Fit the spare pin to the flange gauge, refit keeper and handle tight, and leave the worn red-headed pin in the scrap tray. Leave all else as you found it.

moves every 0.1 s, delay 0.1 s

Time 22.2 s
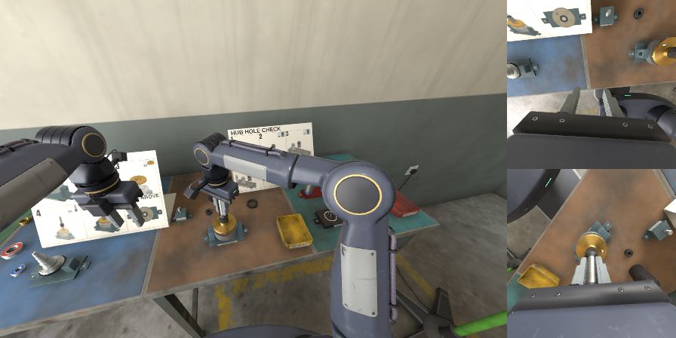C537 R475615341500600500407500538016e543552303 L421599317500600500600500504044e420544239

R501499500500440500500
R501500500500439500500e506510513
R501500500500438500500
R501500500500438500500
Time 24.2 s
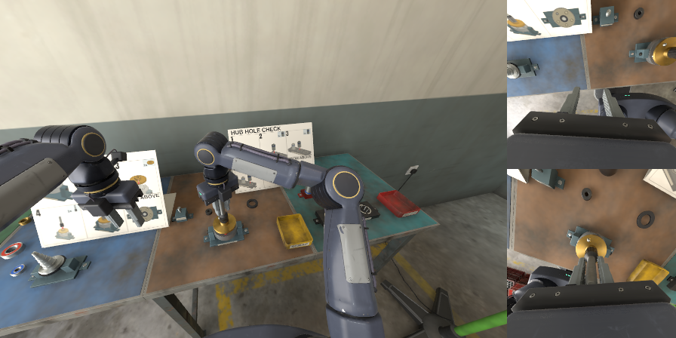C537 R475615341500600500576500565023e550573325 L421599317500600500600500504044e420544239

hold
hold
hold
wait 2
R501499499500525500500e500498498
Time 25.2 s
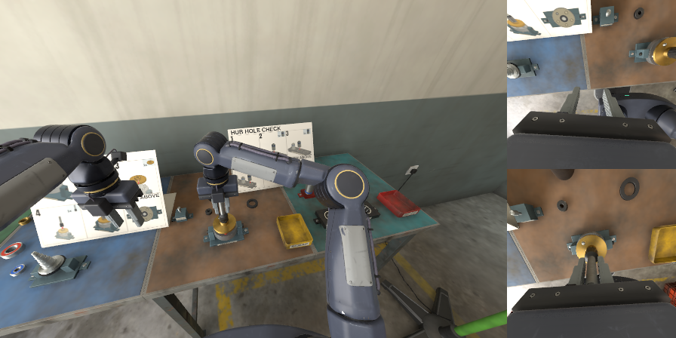C537 R475614341500600500600500503023e550570322 L421599317500600500600500504044e420544239

R501500500500560501500
R501499499500560501500
R501499499500559500500e498490490
R501499499500559500500
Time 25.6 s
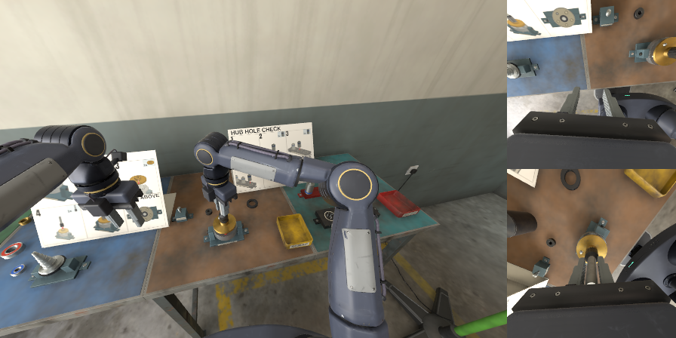C537 R475615341500600500564500424023e550564318 L421599317500600500600500504044e420544239

R501499499500561500500
R501499499500560500500
R501499499500561500500e496491490
R501499499500560500500
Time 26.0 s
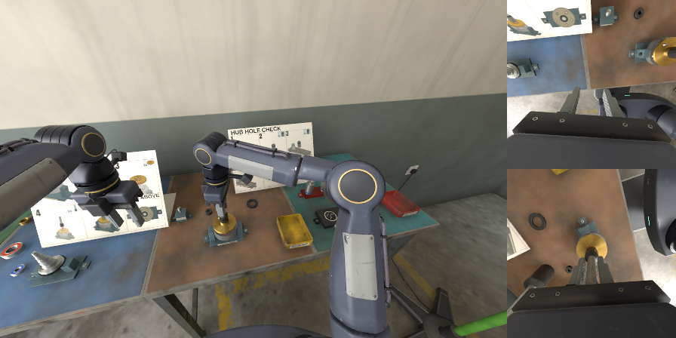C537 R475615342500600500479500402023e548559313 L421599317500600500600500504044e420544239

R500499499500559501500
R500499499500560501500
R501499499500560500500e495493491
R501499499500560500500
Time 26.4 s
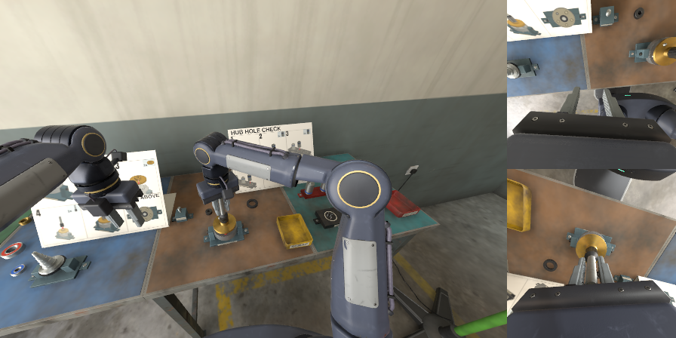C537 R475615341500600500411500455023e546555308 L421599317500600500600500504044e420544239

R501500499500560500500
R501500499500561500500
R501499499500561500500
R501499499501559500500e495495491
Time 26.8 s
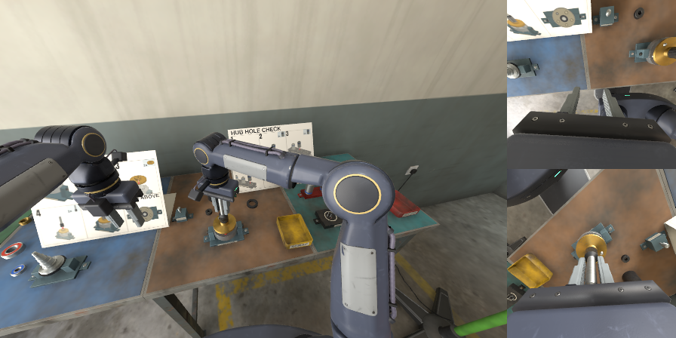C537 R475615341500600500409500542023e544552303 L421599317500600500600500504044e420544239

R501499499501555500477
R501499499500535501500
R501499499500514501500
hold
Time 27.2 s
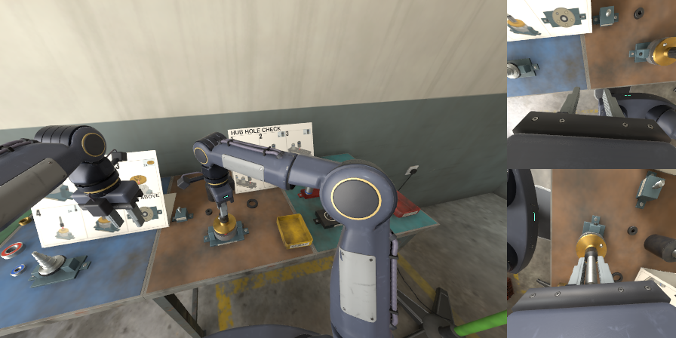C537 R475615341500600500453500588019e542550300 L421599317500600500600500504044e420544239

hold
hold
R501500500500495500500
R501500500500474500500
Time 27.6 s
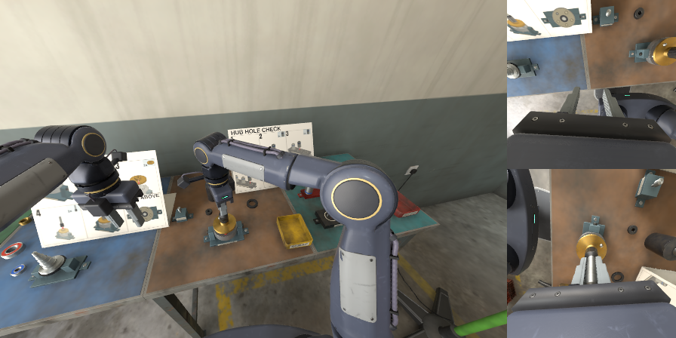C537 R475615341500600500453500588016e542550300 L421599317500600500600500504044e420544239

R501500499500452500500
R501500500500442500500
R501500500500440500500e507508513
R501500500500440500500
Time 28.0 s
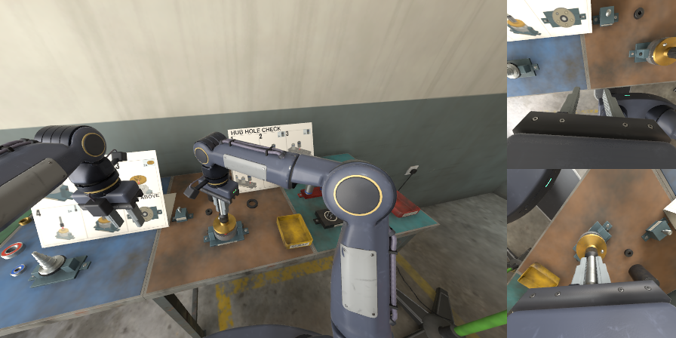C537 R475615341500600500407500537016e543552302 L421599317500600500600500504044e420544239

R501500500500439500500
R501500500501439500500
R501500500501440500500
R501500500500440500500e505510513
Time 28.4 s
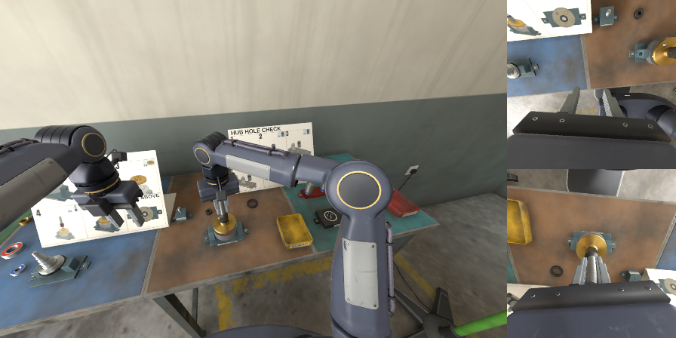C537 R475615341500600500408500461016e546555307 L421599317500600500600500504044e420544239

R501500500500440500500
R501500500500439500500
R501500500500439500500e504511513
R501500499500440500500
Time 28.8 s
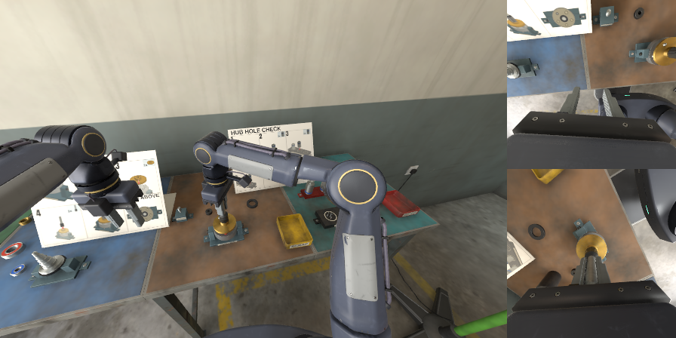C537 R475614341500600500484500401016e548559312 L421599317500600500600500504044e420544239

R501500499500440500500
R501500499500441500500e503513513
R501500499500439500500
R501500499500438500500
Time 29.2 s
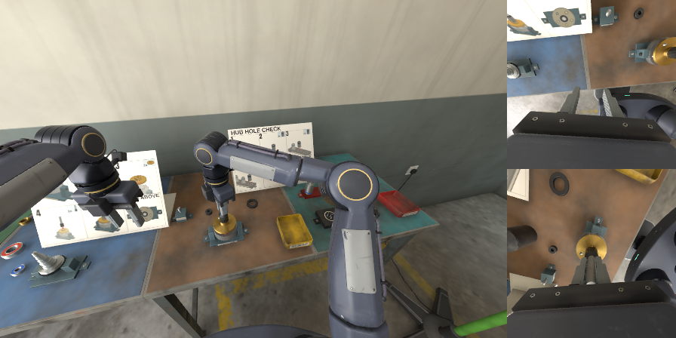C537 R475614341500600500567500426016e549563317 L421599317500600500600500504044e420544239

R501500499500439500500
R501500499500440500500e501514512
R501500499500439500500
R501500499500440500500
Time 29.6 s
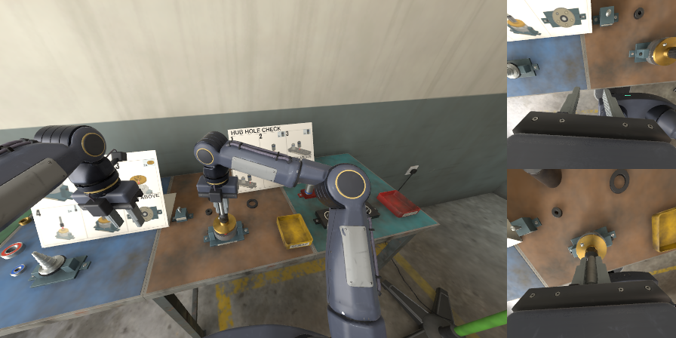C537 R475614341500600500600500507016e550569322 L421599317500600500600500504044e420544239

R501500499500444500510e499514510
R501500499500464500508
R501500499500487500500
R501500499500498500500
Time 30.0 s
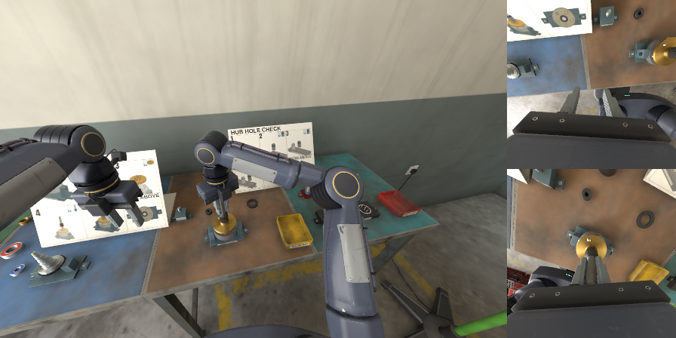C537 R475614341500600500575500566016e550574325 L421599317500600500600500504044e420544239

hold
hold
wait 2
R500499499500525500500
R500499499500550500500
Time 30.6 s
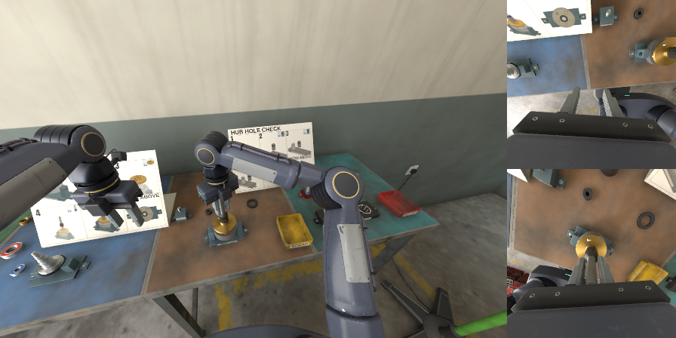C537 R475614341500600500575500566024e550574326 L421599317500600500600500504044e420544239

R501499499501560500500e501487491
R501499499500559500500
R501499499500561500500
R501499499500561500500e499488489
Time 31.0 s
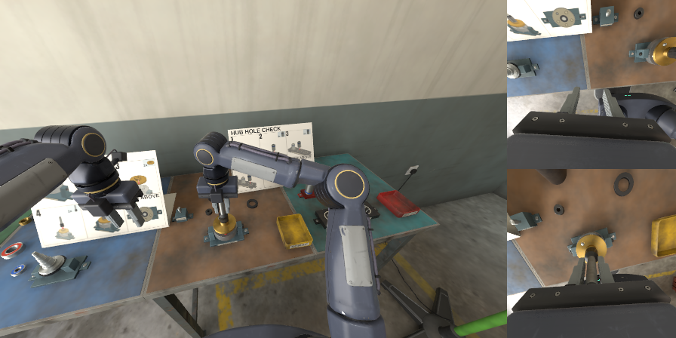C537 R475615341500600500600500493024e550569322 L421599317500600500600500504044e420544239

R501499499501561500500
R501499500501561501500
R500499499500562501500e498490490
R501499499500560500500
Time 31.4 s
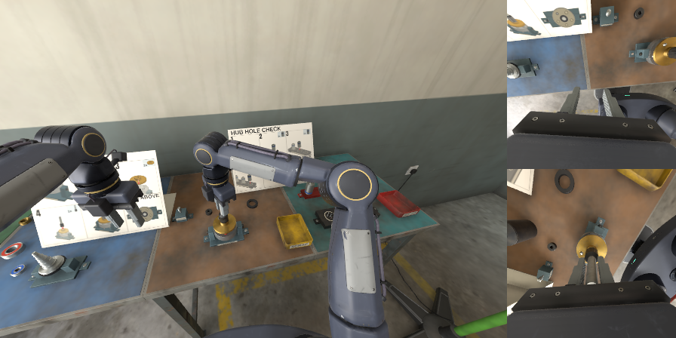C537 R475615341500600501556500417024e549563316 L421599317500600500600500504044e420544239

R501499499500560500500
R501499499500561501500
R501500499500560501500
R501499499500560500500e495493491
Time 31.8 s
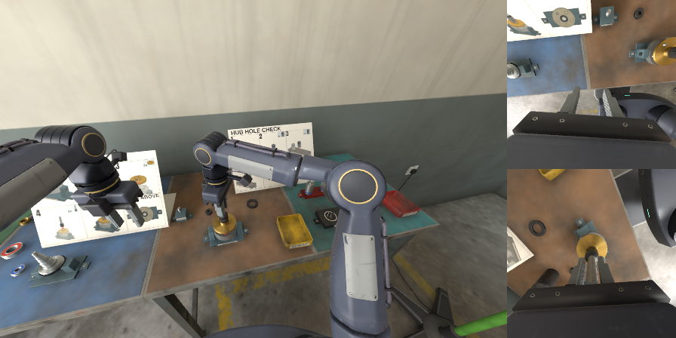C537 R475614341500600500480500402024e548558311 L421599317500600500600500504044e420544239

R500499499500560500500
R500499499500561500500
R501499499500560500500
R501499499500560500500
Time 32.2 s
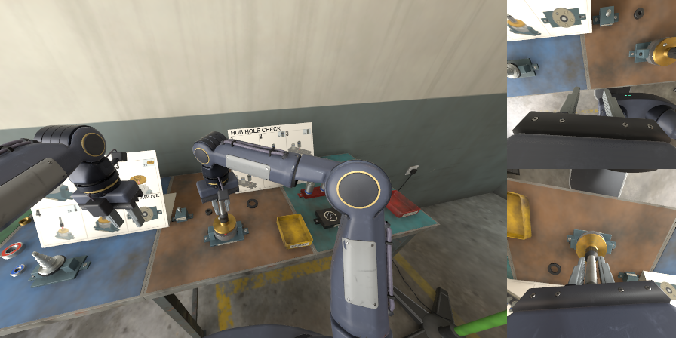C537 R475614341500600500406500465024e546555307 L421599317500600500600500504044e420544239

R501499499500560501500e496494491
R501499499501560501500
R502500499500560500500
R501499499500557500477
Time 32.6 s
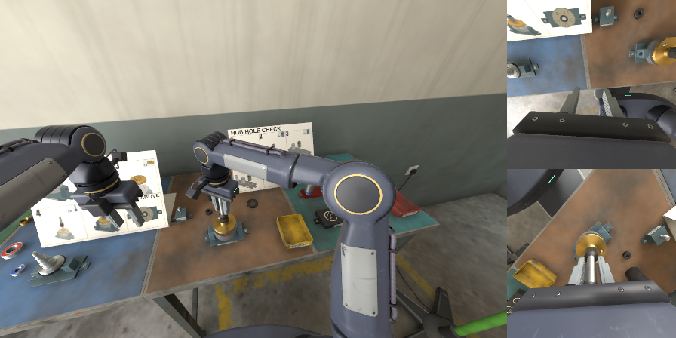C537 R475614342500600500414500551024e543552302 L421599317500600500600500504044e420544239

R500499499500535500500
R501499499500514500500
hold
hold
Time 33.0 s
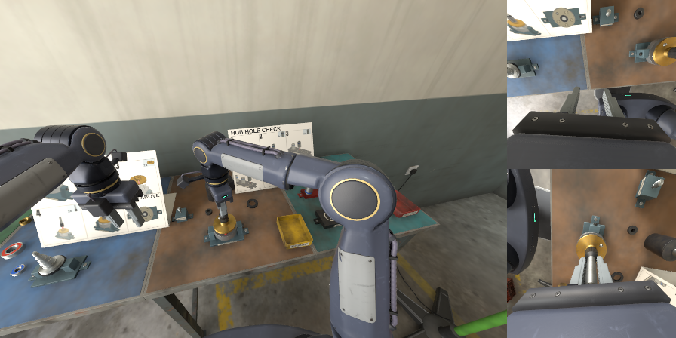C537 R475614341500600500453501588016e541550299 L421599317500600500600500504044e420544239

hold
R501500500500495500500
R501500500500475500500
R501500500500453500500e507506511
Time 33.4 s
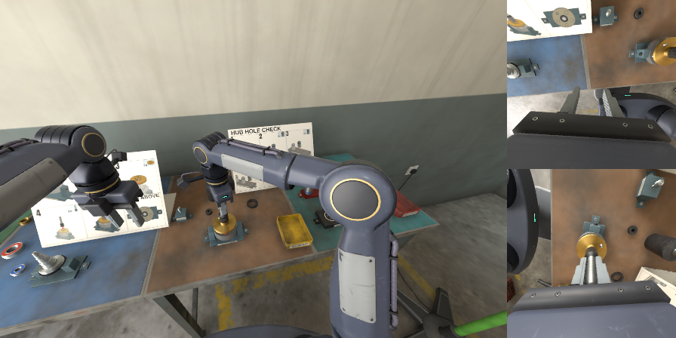C537 R475614341500600500451500587016e541550299 L421599317500600500600500504044e420544239

R501500500500441500500
R501500500500439500500
R501500500500438500500
R501500500500438500500
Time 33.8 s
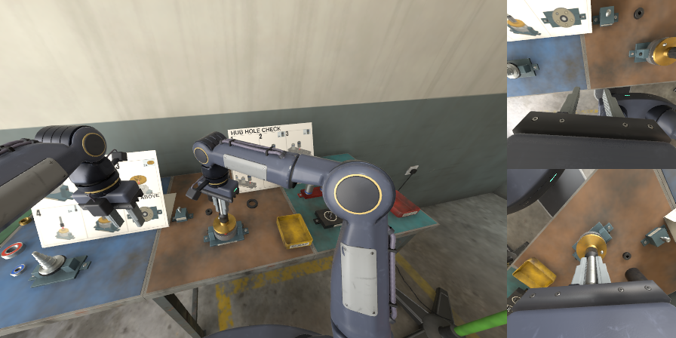C537 R475614341500600500404500528016e544553304 L421599317500600500600500504044e420544239

R501500500500439500500e506509513
R501500500500439500500
R500500500500440500500
R500500500500439500500
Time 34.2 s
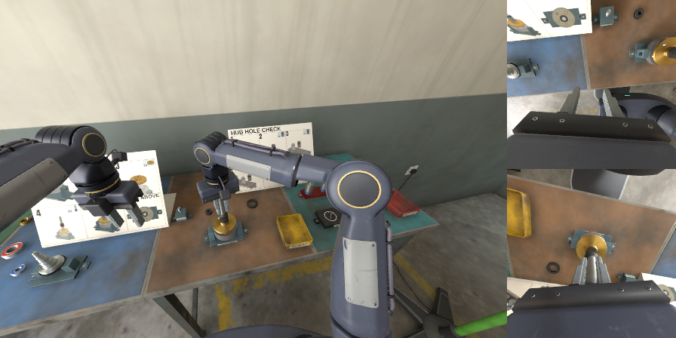C537 R475614341500600500419500442016e547556308 L421599317500600500600500504044e420544239

R500500500500440500500e504512514
R500500500500439500500
R500500500500439500500
R500500499500439500500
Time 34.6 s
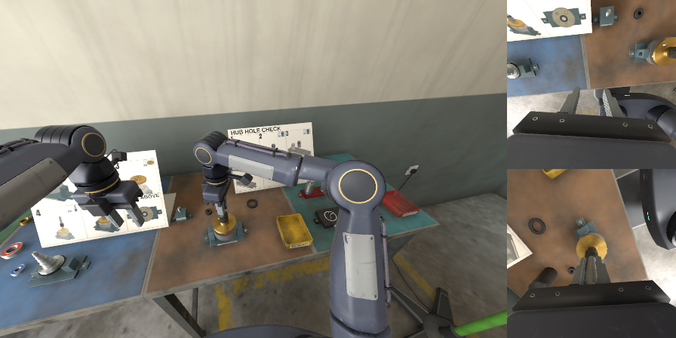C537 R475614341500600500484500401016e548560313 L421599317500600500600500504044e420544239

R500500499500438500500e502513514
R500500499500438500500
R500500499500439500500
R500500499500440500500e501514512
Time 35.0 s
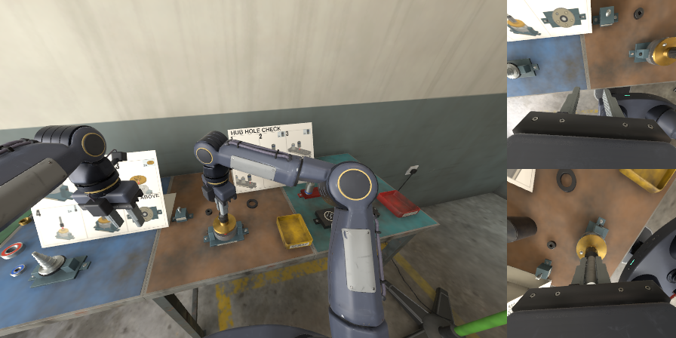C537 R475614341500600500575500434016e550565318 L421599317500600500600500504044e420544239

R500500499500439500500
R501500499501440500500
R501500499501440500500e500514511
R501500499501444500510
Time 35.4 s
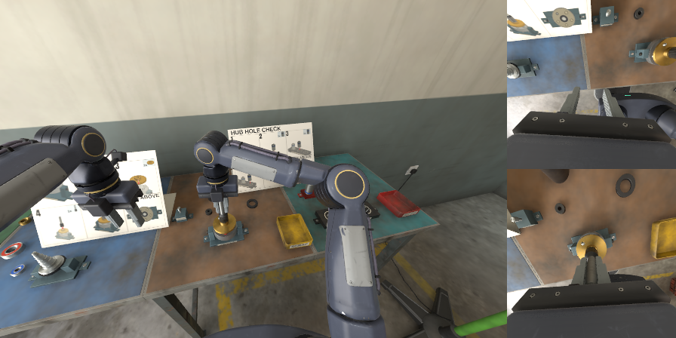C537 R475614341500600500598500518016e550570323 L421599317500600500600500504044e420544239

R501500499500465500507
R501500499500488500500
R501500499501498500500
hold
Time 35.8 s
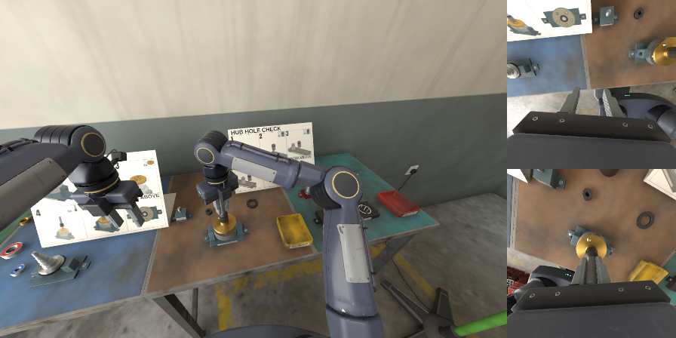C537 R475614341500600500575500566016e550573325 L421599317500600500600500504044e420544239

hold
hold
hold
hold
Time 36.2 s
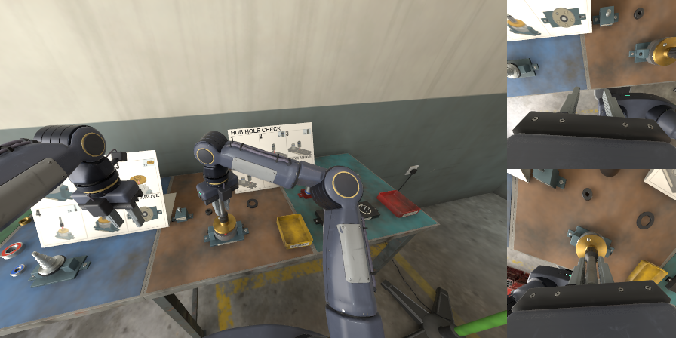C537 R475614341500600500575500566023e550573325 L421599317500600500600500504044e420544239

hold
R501499499500524500500
R501499499500549500500e500491494
R500499499500559501500
R500499499500560501500
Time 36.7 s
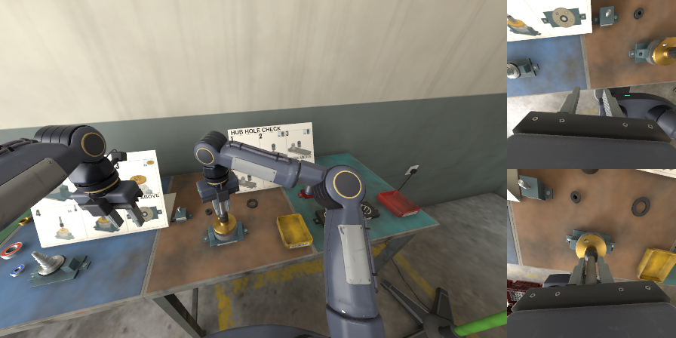C537 R476614341501600500593499537023e550571324 L421599317500600500600500504044e420544239

R501499499500559500500
R501499499500560500500e498489490
R501499499500559500500
R501499499500560500500
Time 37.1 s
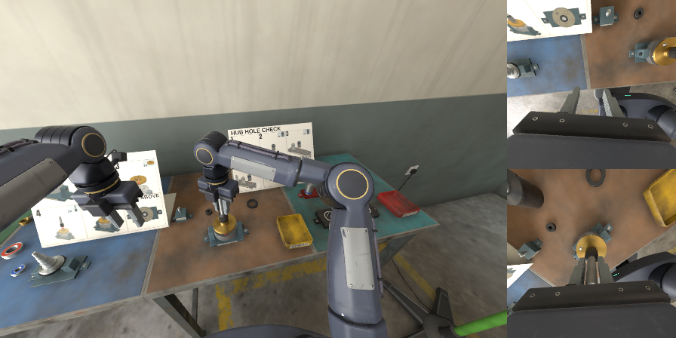C537 R475614341500600500587500451023e550566319 L421599317500600500600500504044e420544239

R500499499500559500500e497490490
R500499499501560500500
R501499499500559500500
R501499499500560501500
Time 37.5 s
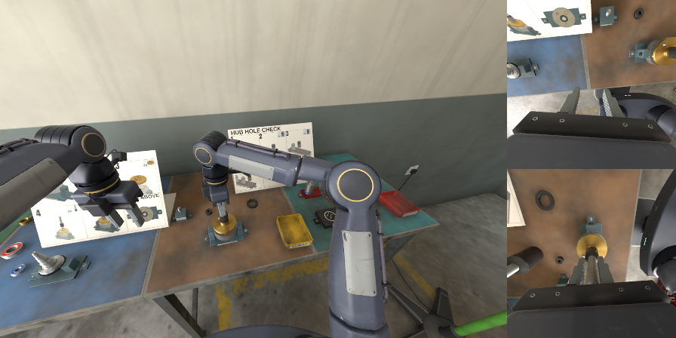C537 R475614341500600500517500401023e548561314 L421599317500600500600500504044e420544239

R501500499500559501500e497492491
R501499499500558500500
R501499499500558500500
R501499499500560500500
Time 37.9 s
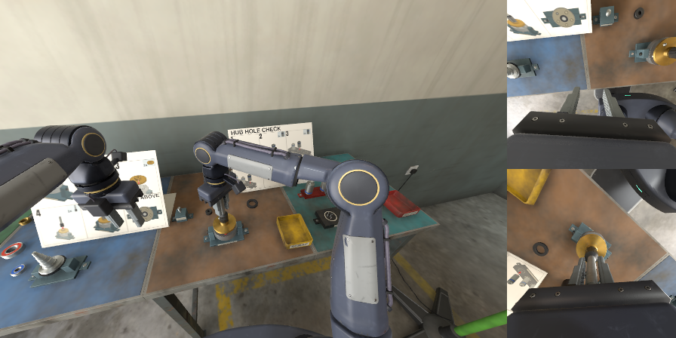C537 R475614341500600500443500418023e547557310 L421599317500600500600500504044e420544239

R501499499500559500500e495494491
R501499499500560500500
R501499499500559500500
R501499499500560501500
